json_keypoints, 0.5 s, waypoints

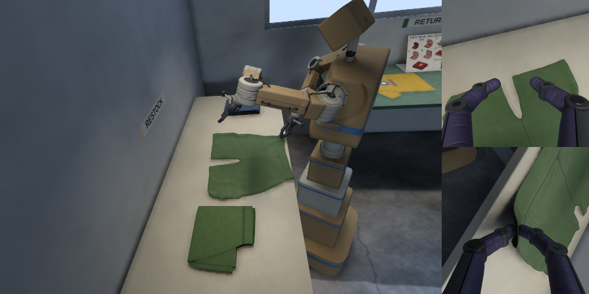R 310 -54 833, 26 62 -74, 29 69 67, 0, tips 0 -6 147, 0 9 147. L 532 270 1110, 64 17 -75, 26 -97 0, 39, tips 0 28 146, 0 -28 147. Base. Camera -136 1128 1790, 49 -60 -63, -82 -56 -11
{"right": {"points": [279.3, -128.0, 922.7, 307.4, -60.9, 826.7, 313.1, -47.2, 840.1], "thumb": [0.0, -6.0, 147.1], "index": [0.0, 9.0, 147.2]}, "left": {"points": [454.5, 248.9, 1200.1, 539.3, 241.0, 1110.4, 523.9, 298.3, 1110.4], "thumb": [0.0, 28.1, 146.0], "index": [0.0, -28.0, 146.5]}, "base": [0.0, 0.0, 0.000]}

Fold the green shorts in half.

{"right": {"points": [278.3, -110.1, 922.3, 300.1, -40.8, 826.3, 304.7, -26.5, 839.7], "thumb": [0.0, 27.3, 124.4], "index": [0.0, -37.1, 112.9]}, "left": {"points": [454.3, 248.4, 1200.2, 539.1, 240.7, 1110.6, 523.8, 297.6, 1110.6]}, "base": [11.3, 6.4, -0.090]}
